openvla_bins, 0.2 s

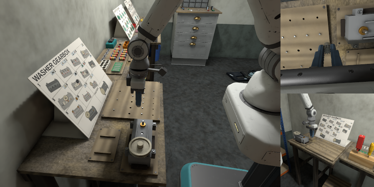R -6 30 701, -1 82 58, -9 57 -81, 14. Base. Camera 517, 1 -82 -57

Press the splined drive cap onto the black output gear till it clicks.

134 142 97 127 128 129 18 128 128 128
